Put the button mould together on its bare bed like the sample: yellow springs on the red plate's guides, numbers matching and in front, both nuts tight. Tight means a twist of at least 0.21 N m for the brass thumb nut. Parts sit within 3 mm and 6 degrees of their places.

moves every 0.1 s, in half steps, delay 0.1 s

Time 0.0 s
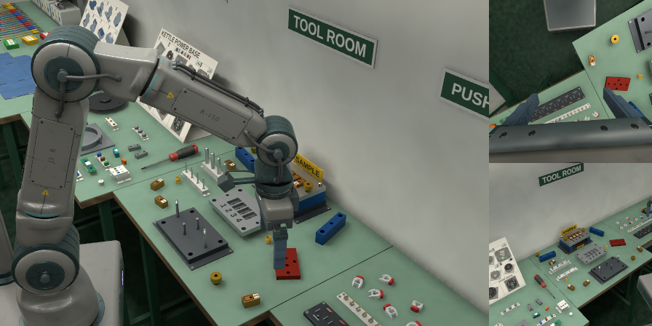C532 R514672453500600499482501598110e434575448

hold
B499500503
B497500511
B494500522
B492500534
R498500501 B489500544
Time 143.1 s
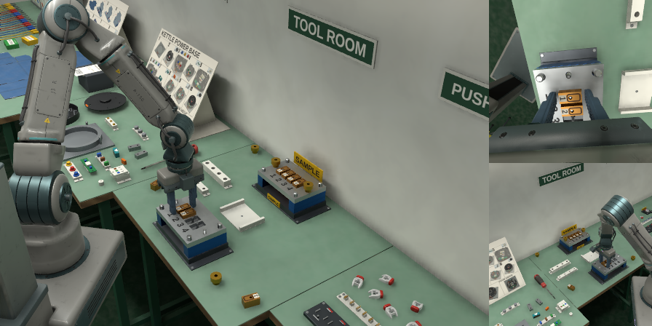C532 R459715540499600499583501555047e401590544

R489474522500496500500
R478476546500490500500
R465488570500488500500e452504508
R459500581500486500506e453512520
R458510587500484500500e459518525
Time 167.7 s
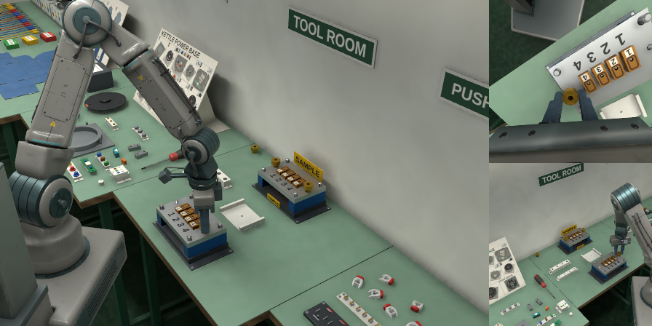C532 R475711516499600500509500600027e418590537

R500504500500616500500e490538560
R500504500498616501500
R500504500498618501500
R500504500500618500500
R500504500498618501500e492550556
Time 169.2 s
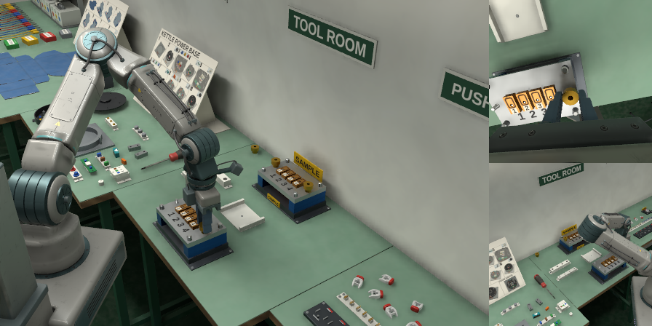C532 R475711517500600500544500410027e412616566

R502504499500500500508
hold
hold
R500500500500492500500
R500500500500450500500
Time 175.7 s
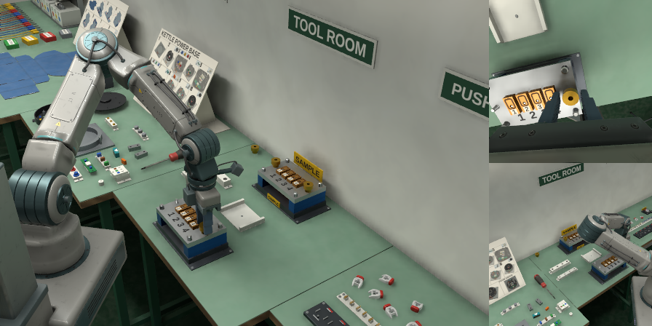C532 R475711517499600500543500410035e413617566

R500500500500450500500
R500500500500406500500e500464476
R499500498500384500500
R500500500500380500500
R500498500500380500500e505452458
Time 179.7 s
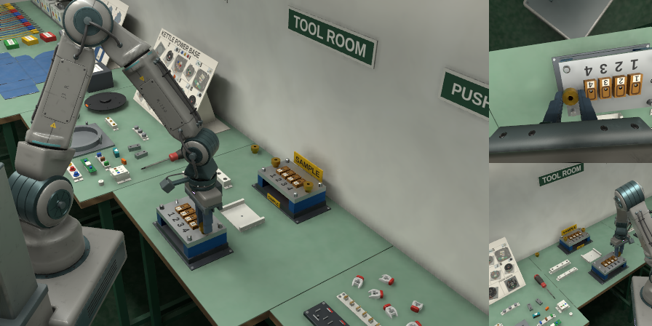C532 R475712516500600500469500595025e419587531

R500500500500618500500
R500500500500620500500
R500500500498620501500e487538562
R500500500498620501500
R500500500498620501500
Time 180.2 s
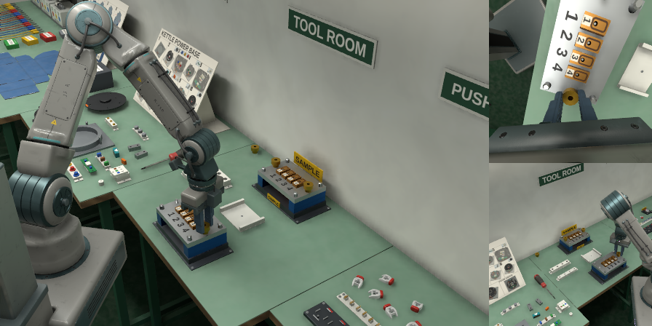C532 R475712516500600500572500569025e416596546

R500500500498620501500e489546558
R500500500498620501500
R500500500498620501500
R500500500500620500500e492552549
R500500500500620500500
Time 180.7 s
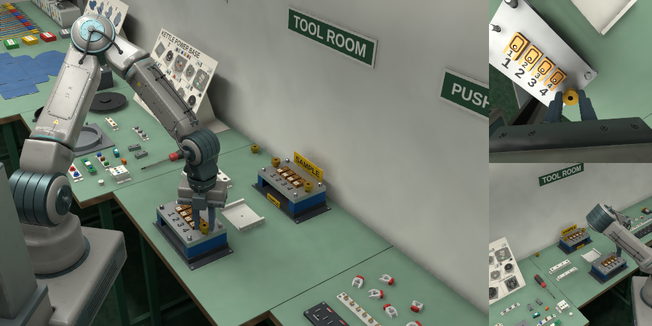C532 R475712516500600500594500465025e413608560

R500500500498618501500
R500500500498610501500e496546534
R500500500500570500500
R500500500500526500500
hold
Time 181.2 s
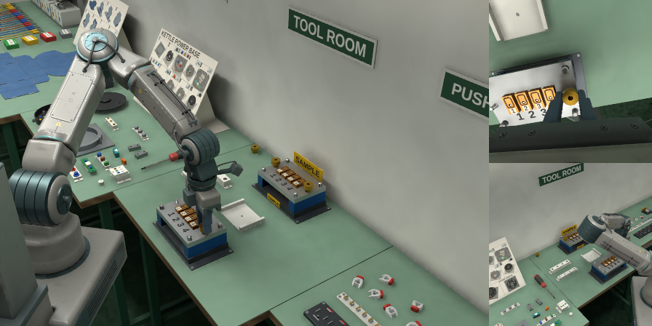C532 R475712517499600500544500410025e413617567

hold
R500500500500500500510
hold
hold
hold
R500500500500492500500
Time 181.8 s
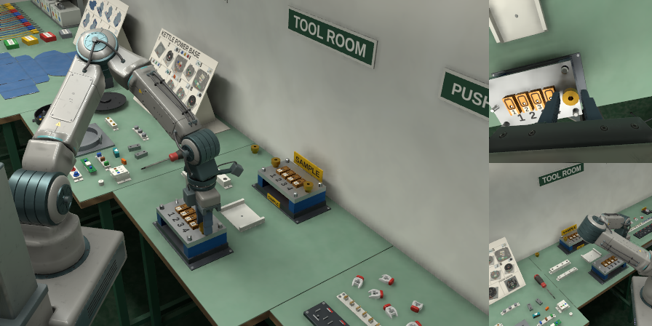C532 R475712517499600500543500410035e413617567

R500500500500450500500
R500500500500404500500e501466477
R500500500500384500500
R500500500500380500500
R500498500500380500500
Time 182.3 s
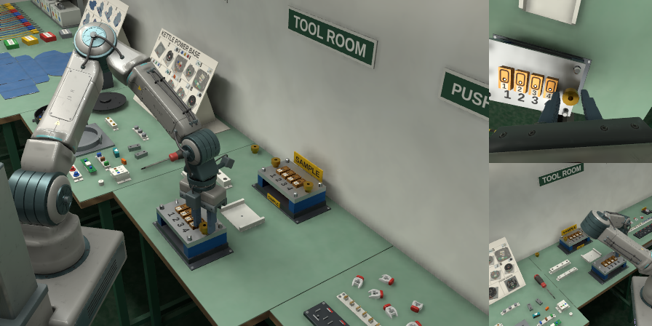C532 R475712517500600499591500459035e413608560

R500498500500380500500e506454455
R500500500500380500500
R500500500500380500500
R499500498500382500500e511460449
R500500500500380500500
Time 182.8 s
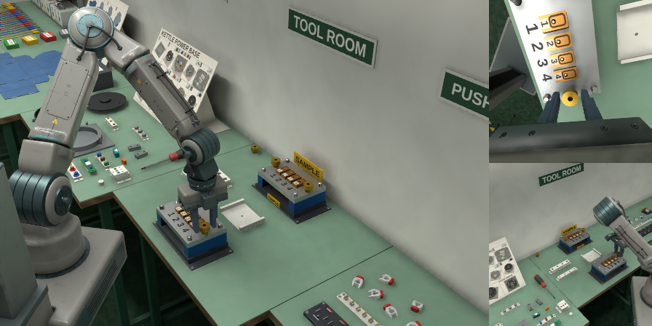C532 R475712517500600499576501565035e416595546

R500500500500380500500
R500498500500380500500
R500498500500380500500e512474450
R500500500500382500500
R500500500500382500500
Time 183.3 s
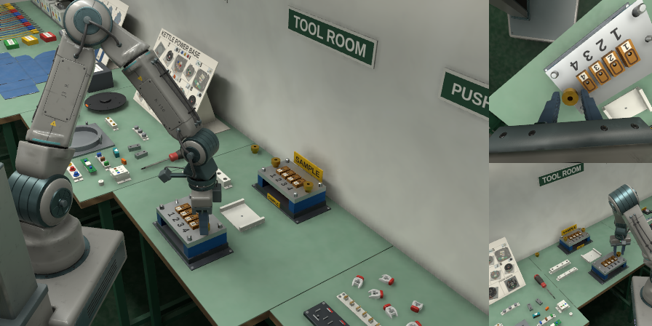C532 R475712517500600500475500597035e419587532

R500500500500380500500
R500500500500380500500
R500500500500380500500e510490464
R500498500500380500500
R500498500500382500500
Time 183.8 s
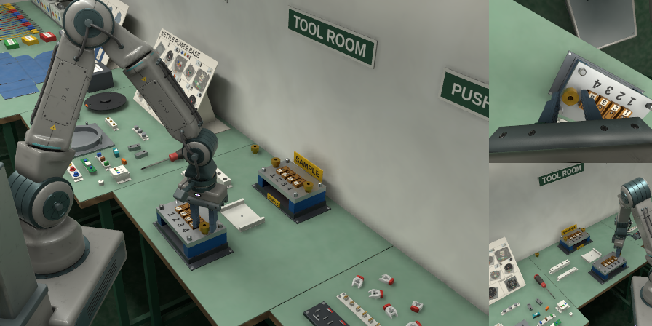C532 R475712516500600500402500519035e422583520

R500500500500382500500
R500500500500380500500
R500500500500380500500
R500500500500388500465
R500500500500430500500
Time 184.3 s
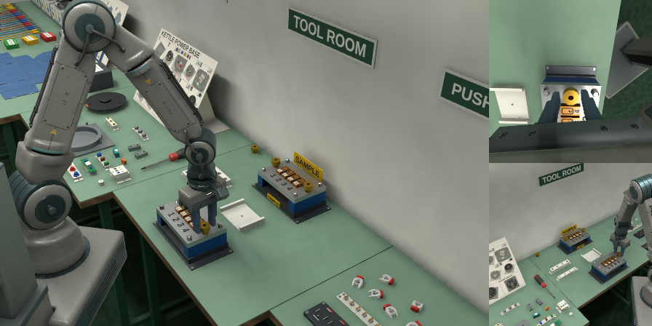C532 R475712516499600499440499420035e425581511

R500500500500476500500
hold
R501500502500508500500
R500500500500550500500e494502519
R500500500500596500500
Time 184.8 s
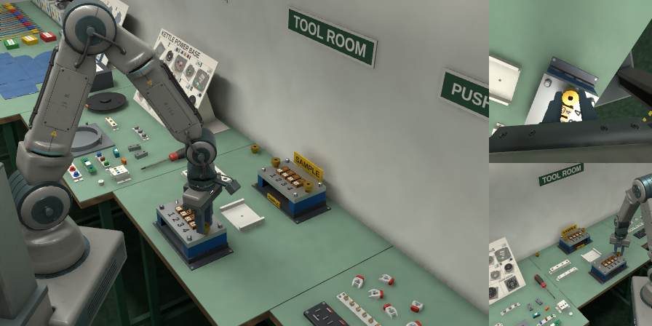C532 R475712516499600499452499413026e425581512

R500500500500618500500
R500500500500620500500
R500500500500620500500
R500500500500620500500e487510541
R500500500498620501500
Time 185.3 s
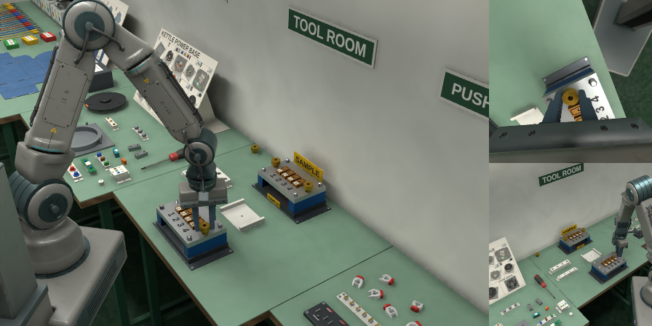C532 R475712516499600500400499502026e422583520

R500500500498620501500
R500500500500620500500
R500500500500620500500
R500500500500618500500e487520552
R500500500498618501500
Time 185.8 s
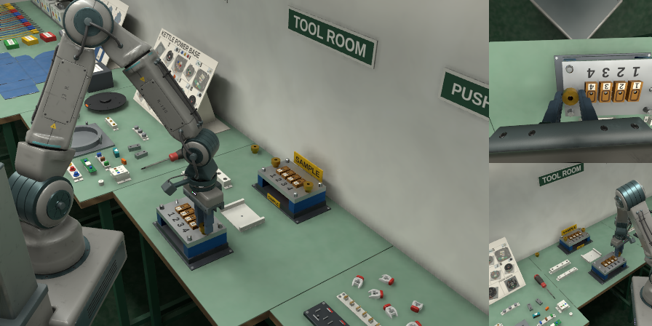C532 R475712516500600500459500591026e419587532

R500500500498620501500
R500500500497620499500
R500500500497620499500e485536559
R498500501500620500500
R498500501500620500500e487544559
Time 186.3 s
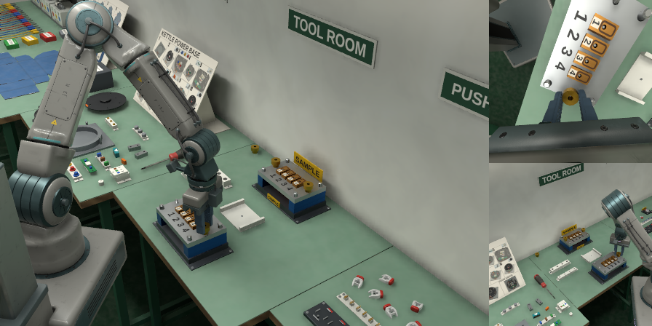C532 R475712516500600500564501577026e416596546

R498500501500620500500
R500500500498620501500
R500500500500618500500e492550549
R500500500500618500500
R500500500500620500500
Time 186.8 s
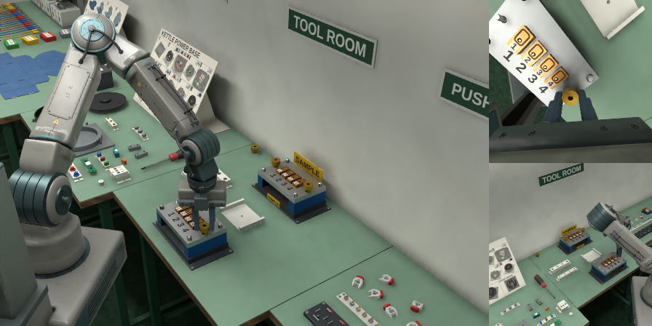C532 R475712516500600500597500476026e413609560

R500500500500620500500e495552539
R500500500498612501500
R500500500498570501500
R500500500500526500500
hold
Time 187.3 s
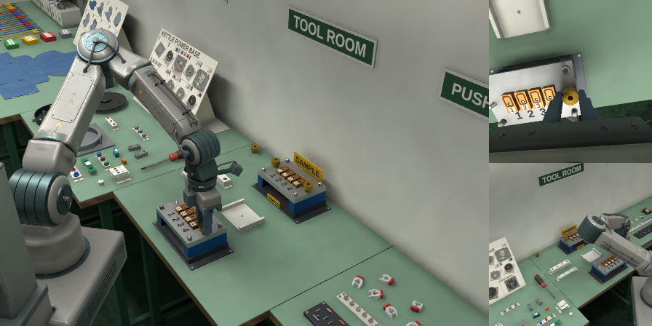C532 R475712517499600500544500410026e413618567

hold
R500500500499500498510
R500500500499500498509
R500500500500492500500
R500500500500450500500
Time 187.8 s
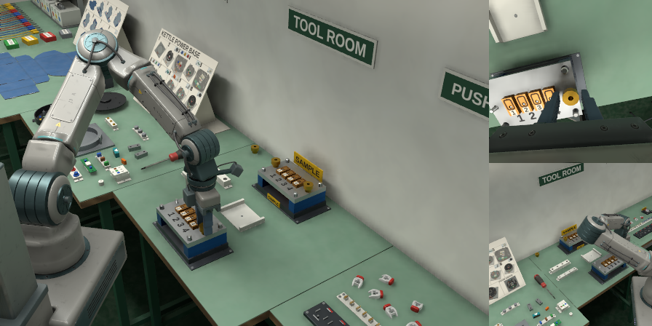C532 R475712517500600499544499410035e412617567

R500500500500404500500e505464475
R500500500500384500500
R500500500500380500500
R500500500500380500500
R499498498500380500500e507456457
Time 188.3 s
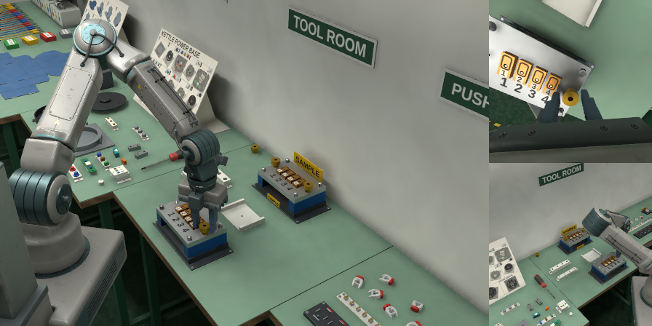C532 R475712517500600499598500481035e414605557

R500498500501380502500
R500500500500380500500
R500500500500380500500
R500498500500380500500
R500498500500380500500e509468450
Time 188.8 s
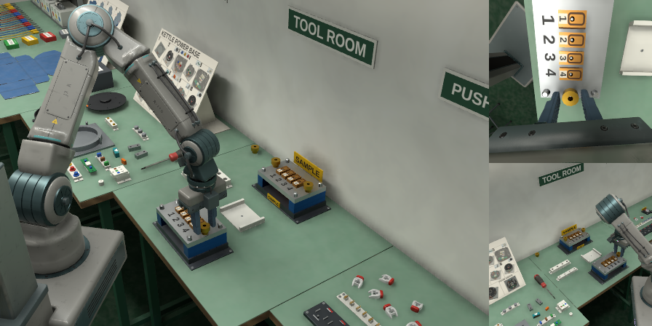C532 R475712517500600500560501580035e417593543

R500500500500382500500
R500500500500382500500
R502500499500380500500
R500500500500380500500
R500500500500380500500e510484457
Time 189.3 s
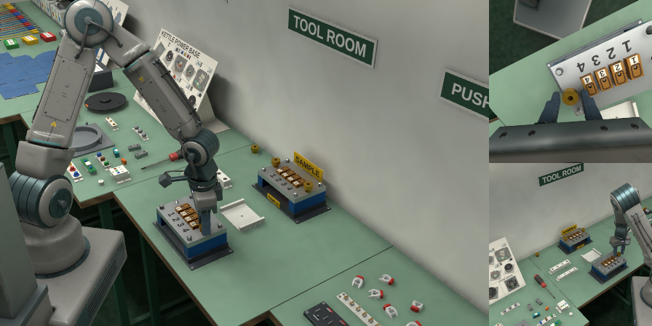C532 R475712516500600500454500589035e420586529

R500498500500380500500
R500498500500380500500
R500500500500382500500
R500500500500382500500
R500500500500380500500
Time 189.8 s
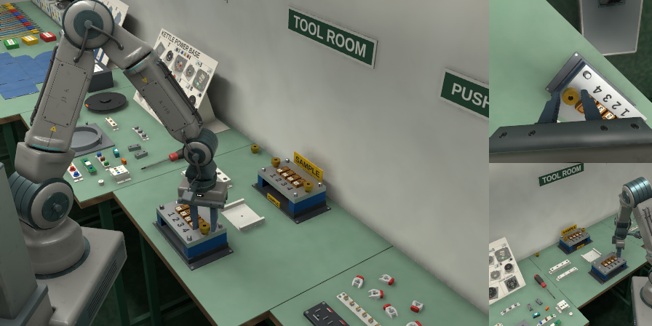C532 R475712516499600499400499497035e423583518

R500500500500380500500e510494472
R500500500500382500500
R500500500500390500465
R499500498500430500500
R501500502500474500500
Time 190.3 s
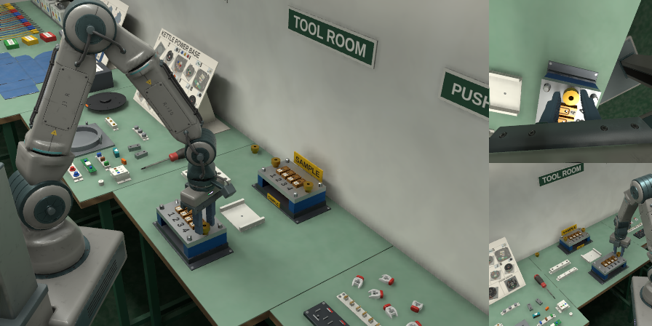C532 R475712516499600499453499412027e425581511

hold
R501500502500508500500
R500500500500550500500
R500500500500592500500
R500500500500612500500e491506533
